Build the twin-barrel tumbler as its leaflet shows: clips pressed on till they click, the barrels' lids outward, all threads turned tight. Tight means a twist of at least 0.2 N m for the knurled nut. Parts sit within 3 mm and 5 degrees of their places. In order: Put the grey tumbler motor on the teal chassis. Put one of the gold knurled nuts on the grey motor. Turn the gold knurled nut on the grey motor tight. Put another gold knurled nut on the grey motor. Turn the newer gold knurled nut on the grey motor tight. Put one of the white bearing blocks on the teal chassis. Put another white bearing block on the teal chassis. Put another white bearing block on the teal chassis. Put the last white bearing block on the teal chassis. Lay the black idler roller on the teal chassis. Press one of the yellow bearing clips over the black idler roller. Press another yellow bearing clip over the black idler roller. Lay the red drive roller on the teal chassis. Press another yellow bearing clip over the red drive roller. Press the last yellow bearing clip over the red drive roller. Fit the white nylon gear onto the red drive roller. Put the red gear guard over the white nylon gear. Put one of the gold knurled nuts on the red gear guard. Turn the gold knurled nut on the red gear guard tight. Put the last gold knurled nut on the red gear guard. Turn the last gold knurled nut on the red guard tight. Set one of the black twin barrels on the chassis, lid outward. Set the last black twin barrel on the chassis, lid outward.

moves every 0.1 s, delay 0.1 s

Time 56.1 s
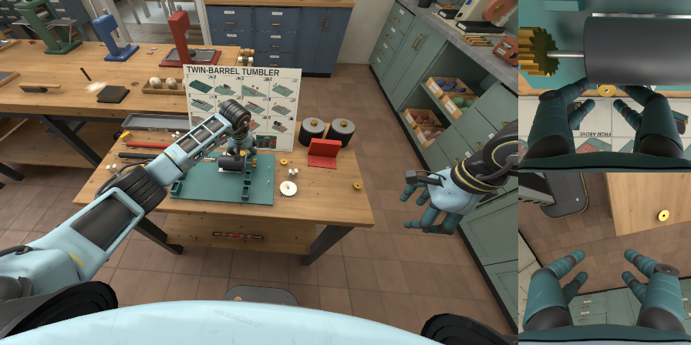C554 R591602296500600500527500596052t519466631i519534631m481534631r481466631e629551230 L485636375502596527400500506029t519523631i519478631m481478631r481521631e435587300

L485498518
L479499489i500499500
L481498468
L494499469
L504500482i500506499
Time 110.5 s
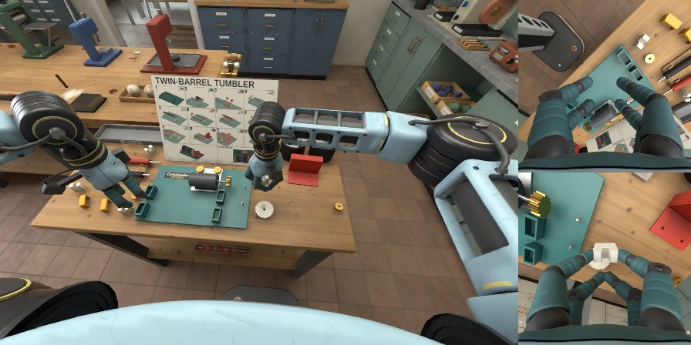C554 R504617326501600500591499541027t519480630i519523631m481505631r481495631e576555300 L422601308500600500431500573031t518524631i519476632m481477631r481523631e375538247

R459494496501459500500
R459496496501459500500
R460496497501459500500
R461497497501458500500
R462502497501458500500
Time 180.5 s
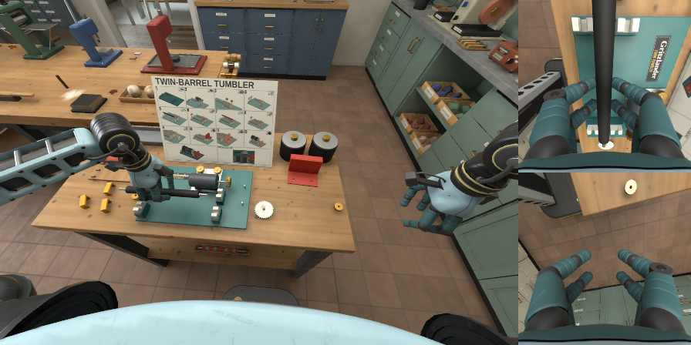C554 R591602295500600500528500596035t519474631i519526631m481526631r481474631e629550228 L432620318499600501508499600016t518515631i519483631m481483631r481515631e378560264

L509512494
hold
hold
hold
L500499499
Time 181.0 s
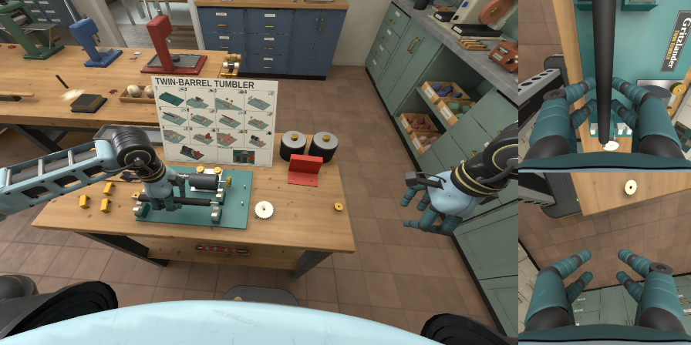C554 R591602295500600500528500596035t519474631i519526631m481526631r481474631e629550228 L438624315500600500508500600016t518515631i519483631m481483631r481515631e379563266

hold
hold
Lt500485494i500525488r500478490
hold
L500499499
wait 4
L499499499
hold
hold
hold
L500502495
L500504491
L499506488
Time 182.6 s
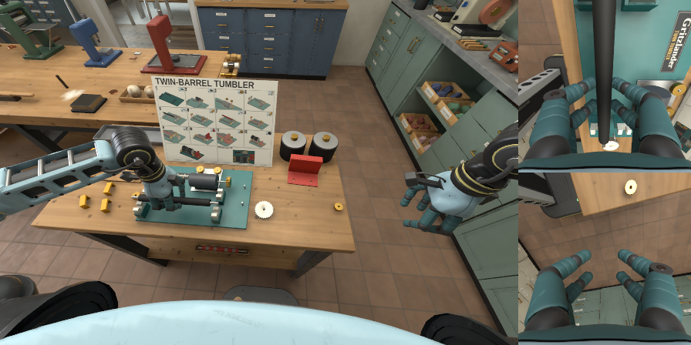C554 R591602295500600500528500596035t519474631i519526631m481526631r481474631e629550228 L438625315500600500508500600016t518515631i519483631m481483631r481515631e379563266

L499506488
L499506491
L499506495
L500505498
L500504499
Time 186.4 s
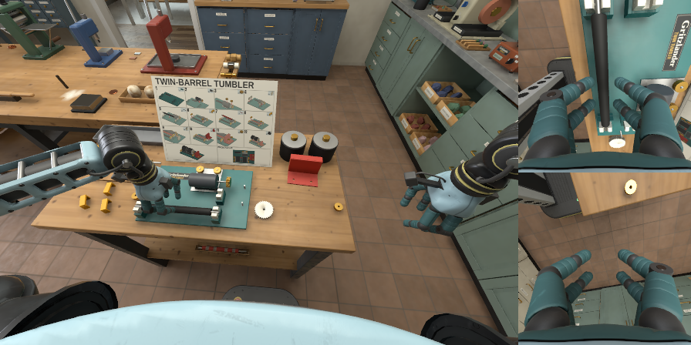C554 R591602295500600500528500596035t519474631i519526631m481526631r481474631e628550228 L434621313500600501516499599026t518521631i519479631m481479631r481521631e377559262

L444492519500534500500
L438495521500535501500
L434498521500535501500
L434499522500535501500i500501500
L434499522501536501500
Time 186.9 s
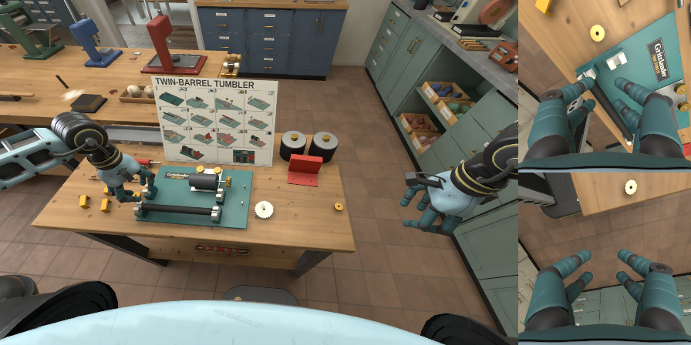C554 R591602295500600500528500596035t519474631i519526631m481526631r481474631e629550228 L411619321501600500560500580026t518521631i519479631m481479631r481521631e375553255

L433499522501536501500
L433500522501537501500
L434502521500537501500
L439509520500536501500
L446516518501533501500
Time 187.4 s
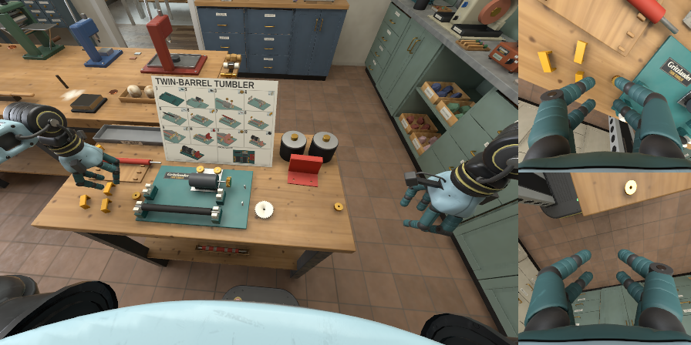C554 R591602295500600500528500596035t519474631i519526631m481526631r481474631e629550228 L383619331501600499592499538025t518521631i519479631m481479631r481521631e375553255

L461521512501525501500m500501500
L477522507501515501500
L491515502
L498508500
hold
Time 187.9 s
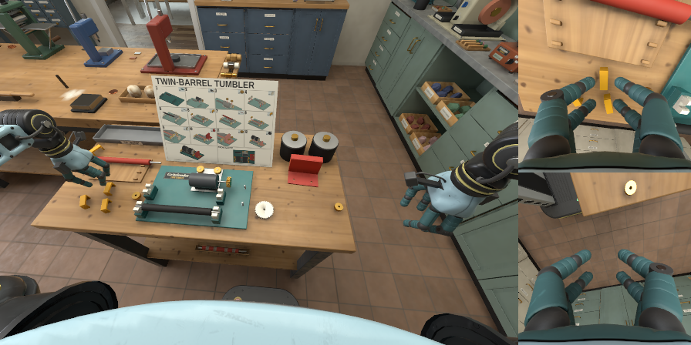C554 R591602295500600500528500596035t519474631i519526631m481526631r481474631e629550228 L370627335501600500599499511025t518521631i519480631m481480631r481521631e377557260

hold
hold
hold
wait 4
L500506499
L500514499e501501504
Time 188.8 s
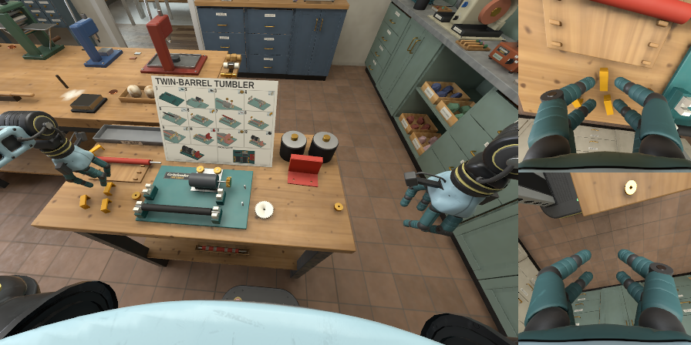C554 R591602295500600500528500596035t519474631i519526631m481526631r481474631e629550228 L370627335500600500599500511025t518521631i519480631m481480631r481521631e377558260

L500522498
L499525498
L500524498
L500521499
L500513499
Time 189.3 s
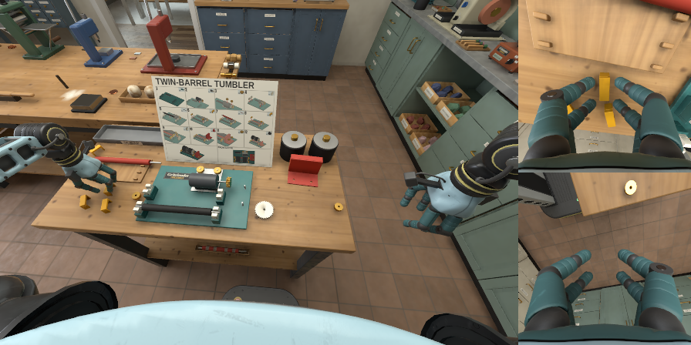C554 R591602295500600500528500596035t519474631i519526631m481526631r481474631e629550228 L369637335501600500599499511025t518521631i519480631m481480631r481521631e377559262

hold
hold
hold
Lt500495500i500505500m500504500r500495500
hold
Lt500495500i500505500m500504500r500495500
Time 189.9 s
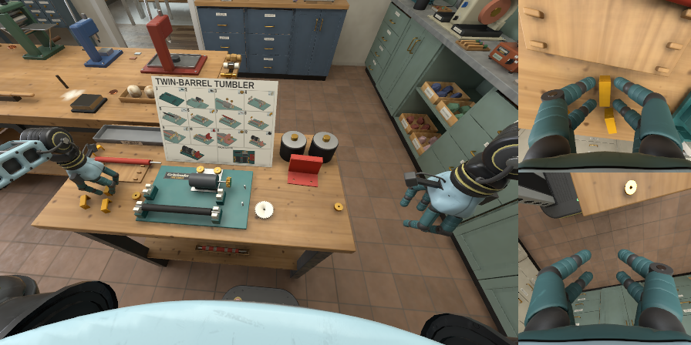C554 R591602295500600500528500596035t519474631i519526631m481526631r481474631e629550228 L369639335500600500599500511021t518519631i519481631m481481631r481519631e378560262

Lt500495500i500505500m500504500r500495500
Lt500495500i500505500m500504500r500495500
Lt500499500i500501500m500504500r500495500
Lt500494498i500509497m500508498r500491497
Lt500482491i500527486m500525487r500474486
Lt500472483i500540472m500539473r500461472
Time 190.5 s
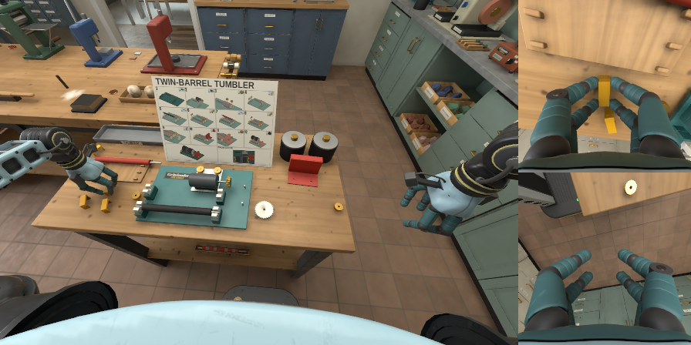C554 R591602295500600500528500596035t519474631i519526631m481526631r481474631e629550228 L369639335500600500599500511013t518514631i519485631m481485631r481514632e378560262

Lt500470481i500543467m500542468r500459468
L501498499t500472482
L501492499
L501484499t500473483
L500473499
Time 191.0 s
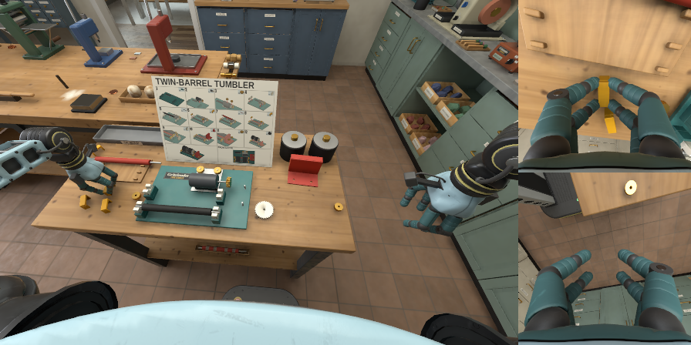C554 R591602295500600500528500596035t519474631i519526631m481526631r481474631e629550228 L369639335500600500599500511009t518511630i519486631m481486631r481512630e378560262

L500465499
L500465499
L500470499
L501482499
hold
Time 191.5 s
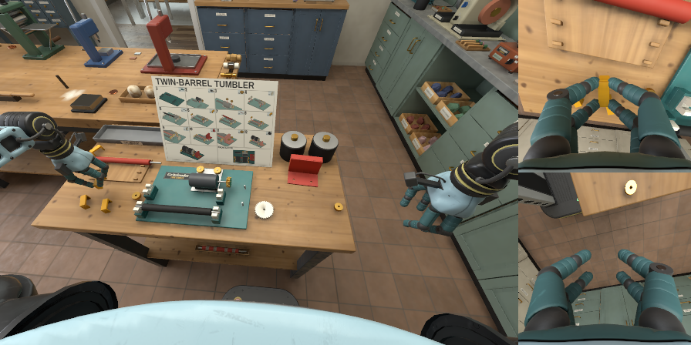C554 R591602295500600500528500596035t519474631i519526631m481526631r481474631e629550228 L369626335500600500599500511009t518511630i519486631m481486631r481512630e376557260

hold
hold
L506494497500501500500
L513488495
L526480491500502501500
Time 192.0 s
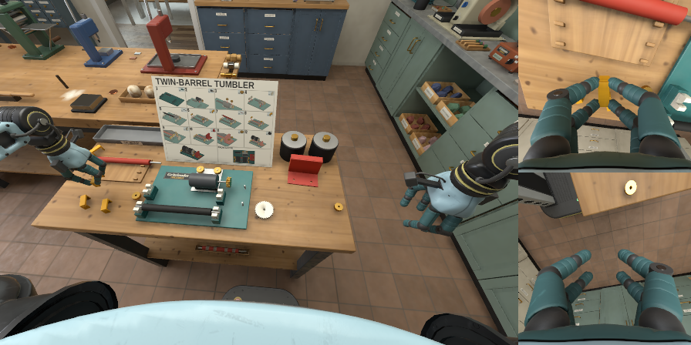C554 R591602295500600500528500596035t519474631i519526631m481526631r481474631e629550228 L370624335500600500599500511009t518511630i519486631m481486631r481512630e376556259

L538475488500503501500
L550475484
L558479482500503500500
L562486481499503500500t500473484i500543466m500541467
L565493480499503499500
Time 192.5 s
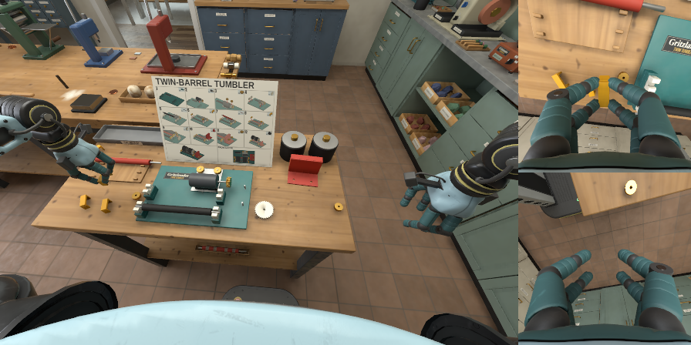C554 R591602295500600500528500596035t519474631i519526631m481526631r481474631e629550228 L386615330499600501600501508009t518511630i519486631m481486631r481512630e375552254

L566497480499503499500
L566499480499503499500
L566500480500504499500
L566500480
L566500480500503500500
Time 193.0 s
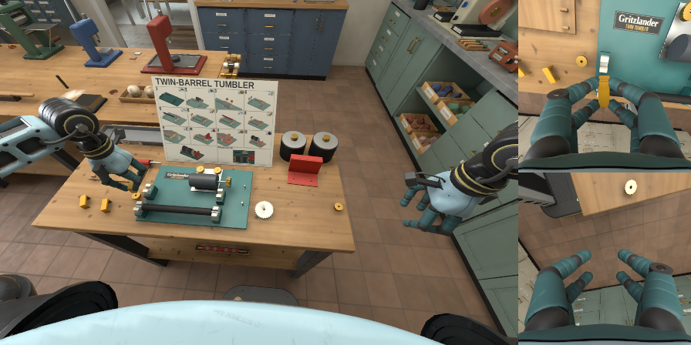C554 R591602295500600500528500596035t519474631i519526631m481526631r481474631e629550229 L413613322498600500600502503009t518511630i519486631m481487630r481512630e375553256

L566500479499503500500e511518531
L566500480499504500500
L566500480
L566501480500503500500
L565503480500503500500
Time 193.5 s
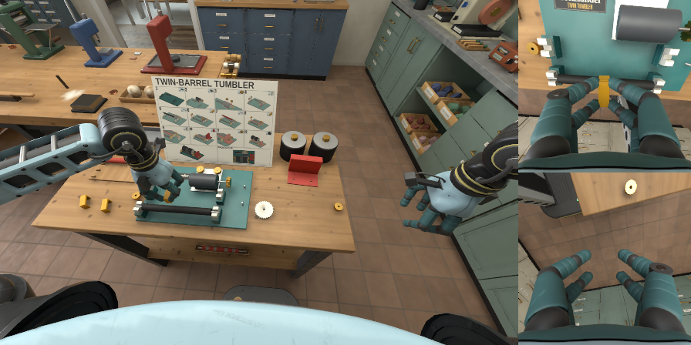C554 R591602295500600500528500596035t519474631i519526631m481526631r481474631e629550228 L440613315498600500600502498009t518511630i519486631m481487630r481512630e380561269

L561506480500504499500
L555510482500504499500
L540515486
L524517491
L510513496
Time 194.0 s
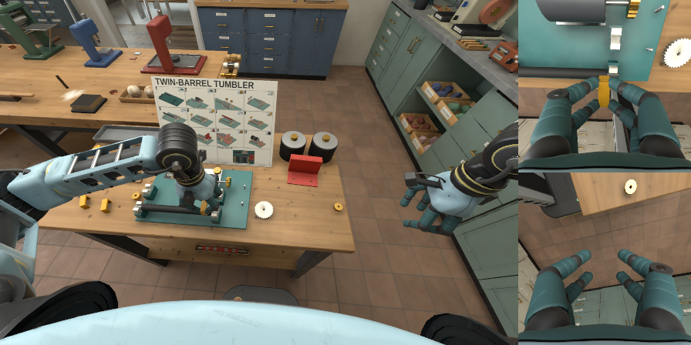C554 R591602295500600500528500596035t519474631i519526631m481526631r481474631e628550228 L465617307497600500600503493009t518511630i519486631m481487630r481512630e394572285

hold
Lt500474485i500543465r500460470
hold
hold
hold
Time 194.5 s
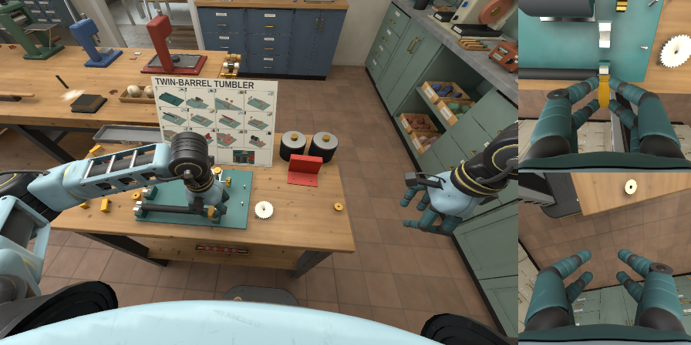C554 R591602295500600500528500596035t519474631i519526631m481526631r481474631e628550228 L468620306498600500600502493009t518512630i519487631m481487630r481512630e396574286

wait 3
L499502502
L499504504
L499505506
L499505506
L499505504
L499506502
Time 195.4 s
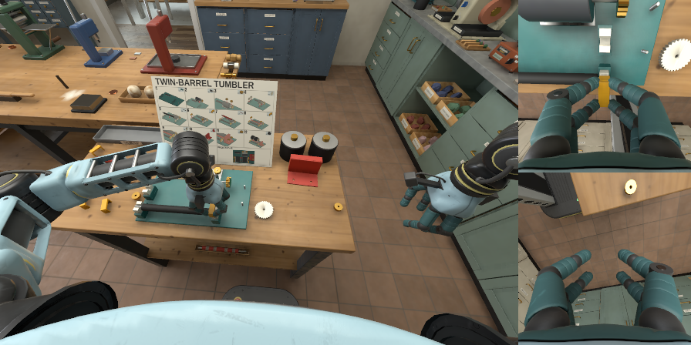C554 R591602295500600500528500596035t519474631i519526631m481526631r481474631e628550228 L468622308498600500600502493009t518512630i519487631m481487630r481512630e396574287

L499506500
L499505499
L499504499
L500503499
L500503499
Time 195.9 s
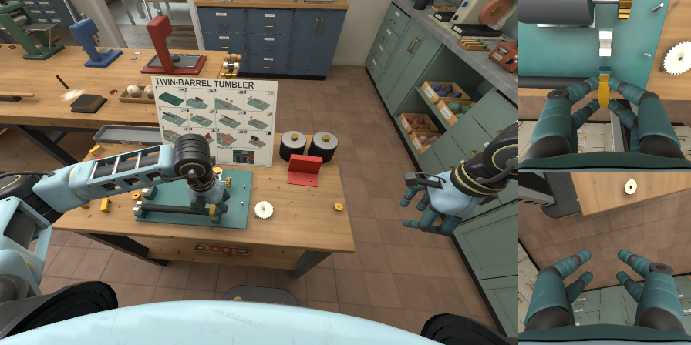C554 R591602295500600500528500596035t519474631i519526631m481526631r481474631e628550228 L467624309498600500600502493009t518512630i519487631m481487630r481512630e396575286

L500504499
L499506499
L499507499
hold
hold
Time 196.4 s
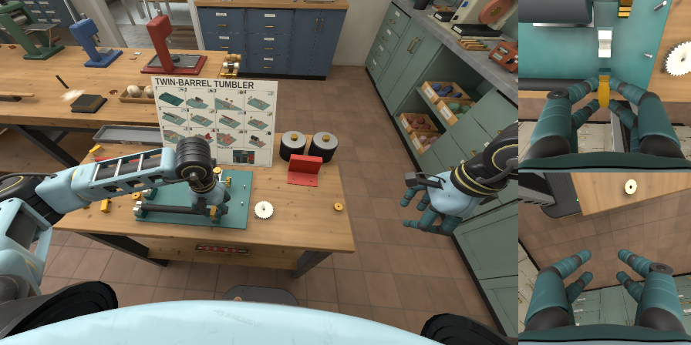C554 R591602295500600500528500596035t519474631i519526631m481526631r481474631e628550228 L468626309498600500600502493009t518512630i519487631m481487630r481512630e396576286

hold
hold
L499503499
L499507499500500501500t500474486m500542466
L499510499
L500510499
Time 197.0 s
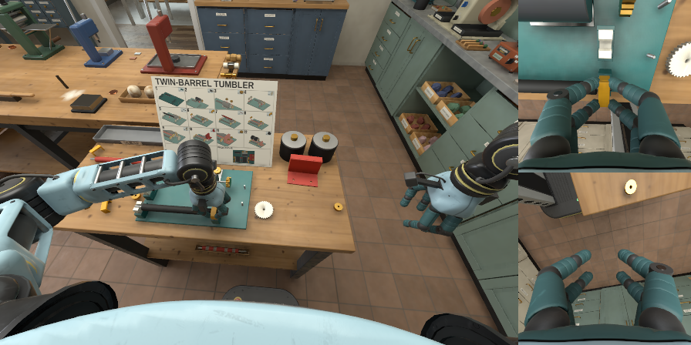C554 R591602295500600500528500596035t519474631i519526631m481526631r481474631e628550228 L467628309497600500600503493009t518512630i519487631m481487630r481512630e396576286

L500509499
L500511499
L499511499
Lt500472482i500541469m500540470r500460469
hold
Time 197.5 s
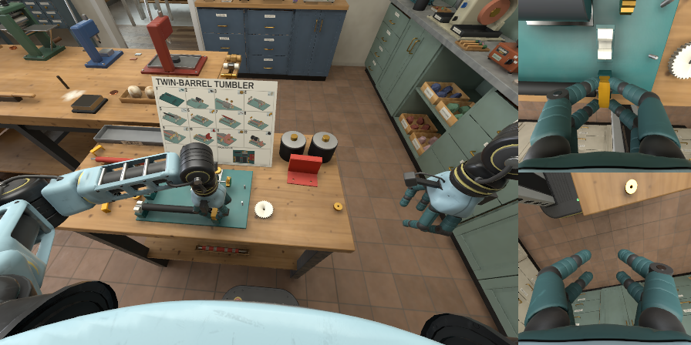C554 R591602295500600500528500596035t519474631i519526631m481526631r481474631e628550229 L467630310497600501600503493009t518512630i519487630m481487630r481512630e396577287

L499509499
L499505499
L499500499
L499497499
L499496499
L499496499
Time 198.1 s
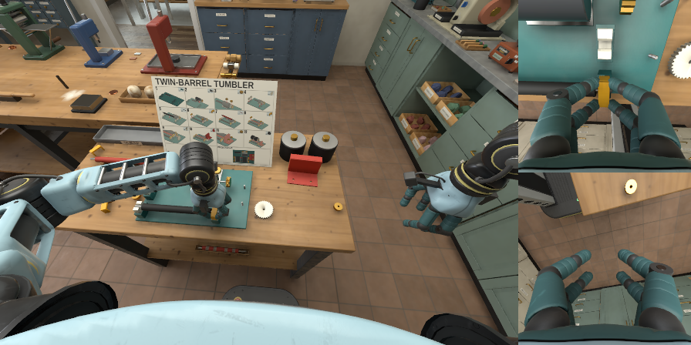C554 R591602295500600500528500596035t519474631i519526631m481526631r481474631e628550229 L467629309497600500600503493009t518511629i519487631m481487630r481511630e396577286

L499496499
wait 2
L499498499
L499499499t500478488i500534478m500533479r500468478
Lt500492497i500513495m500512495r500488495
Lt500501500i500499500m500499500r500501500
Lt500502500i500498500m500498500r500502500
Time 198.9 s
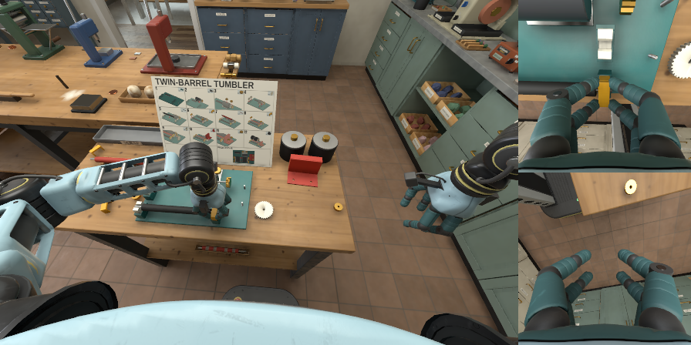C554 R591602295500600500528500596035t519474631i519526631m481526631r481474631e628550228 L467629309497600500600503493010t518513630i519486631m481486631r481513630e396577286

hold
hold
L499498499
L499491499
L500483499
L500477499t500499499
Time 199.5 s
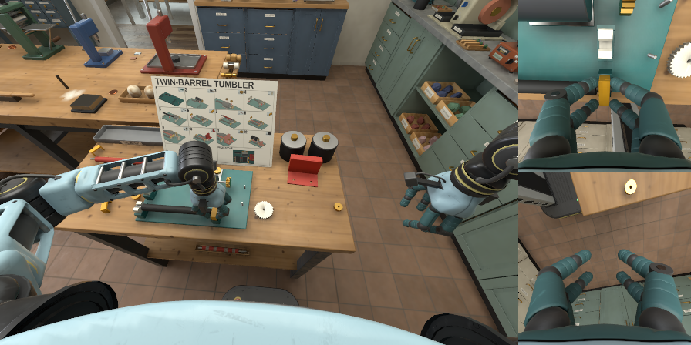C554 R591602295500600500528500596035t519474631i519526631m481526631r481474631e628550228 L467628309497600500600503493015t518515630i519484631m481484631r481515631e396576286

L499476499t500501500i500499500r500501500
L499483499t500502501m500499500r500502500
hold
Lt500502501i500499500r500502500
hold
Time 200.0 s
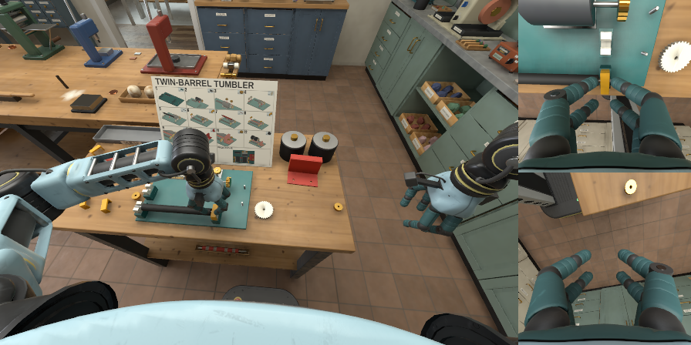C554 R591602295500600500528500596035t519474631i519526631m481526631r481474631e628550228 L467620309497600500600503493017t518516631i519483631m481483631r481517630e396574287

hold
L492497500500499499500
L483495501500497499500t500501500i500499500m500499500
L468492503500495499500r500501500
L455491504500493500500t500501500
L443492506500491500500
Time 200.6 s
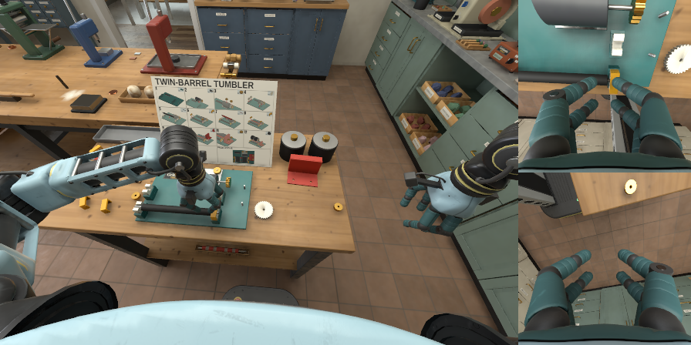C554 R591602295500600500528500596035t519474631i519526631m481526631r481474631e628550228 L461619310498600500600502497019t518518631i519482631m481482631r481517631e392572284

L437493507500491500500
L433496507500491500500
L433497507501492500500t500501500i500499500m500499500r500501500
L433499507501492500500
L433499507500492500500
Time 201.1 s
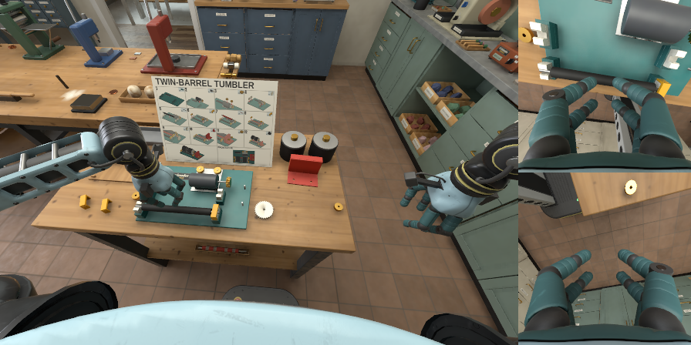C554 R591602295500600500528500596035t519474631i519526631m481526631r481474631e629550228 L435617313499600500600501509021t518518631i519482631m481482631r481518631e378560265

L433499507500492500500
L433499507500492501500m500499500
L433499507500492501500
L433500507500492501500t500501500i500499500r500501500
L433500507501492500500
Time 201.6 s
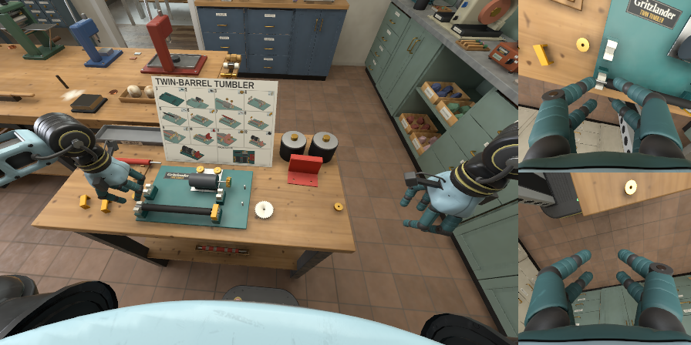C554 R591602295500600500528500596035t519474631i519526631m481526631r481474631e629550228 L407617317499600499598501521022t518519631i519481631m481481631r481519631e374549250

L433500507501492500500
L433499507501492500500e499498491
L433500507500492500500m500499500
L434504507500492501500
L436509506500491501500
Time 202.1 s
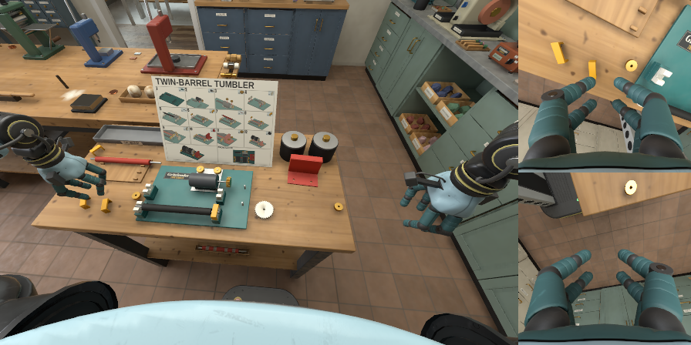C554 R591602295500600500528500596035t519474631i519526631m481526631r481474631e629550229 L378617320501600500595499532024t518520631i519480631m481480631r481520631e374546245

L441516506500492501500
L448521505500493501500t500501500i500499500r500501500
L463523504501495501500
L479522502501497501500
L492515500
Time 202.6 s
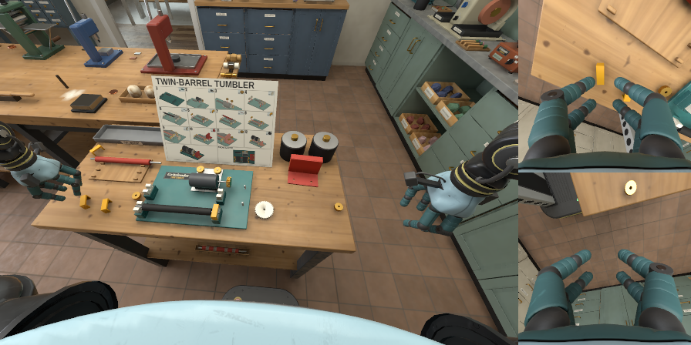C554 R591602295500600500528500596035t519474631i519526631m481526631r481474631e629550228 L356624322501600500591499542025t518521631i519479631m481480631r481520631e374550250

hold
hold
hold
hold
hold
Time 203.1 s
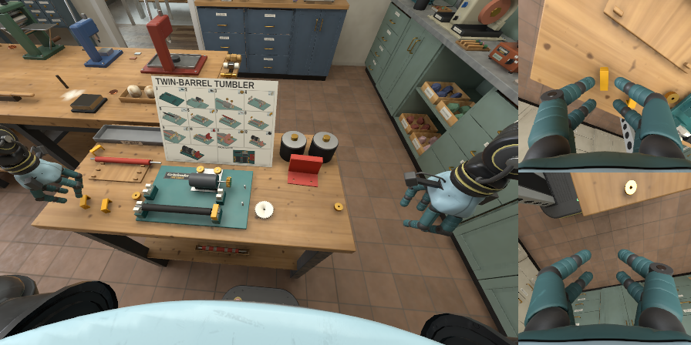C554 R591602295500600500528500596035t519474631i519526631m481526631r481474631e629550228 L355627322500600500591500543025t518521631i519479631m481480631r481521631e374551251

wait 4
L500507499
L500514499
L500522499
L500525499
L500524499
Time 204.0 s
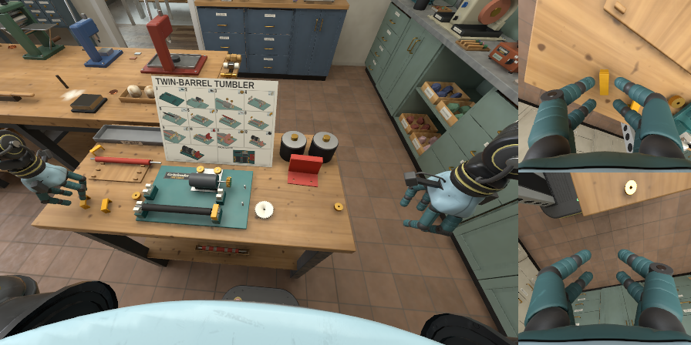C554 R591602295500600500528500596035t519474631i519526631m481526631r481474631e629550228 L355632322500600500591500542025t518521631i519479631m481480631r481521631e375552252

L501521499
L501513499
hold
hold
hold
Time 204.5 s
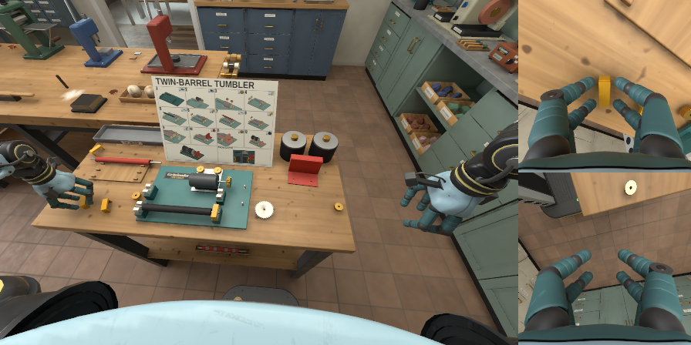C554 R591602295500600500528500596035t519474631i519526631m481526631r481474631e629550228 L355639322500600500591500543025t518521631i519479631m481480631r481521631e375555254

Lt500495500i500505500m500504500r500496500
hold
Li500505500m500504500r500496500
Lt500495500i500505500m500504500r500496500
Lt500495500i500505500m500504500r500496500
Li500505500m500504500r500496500
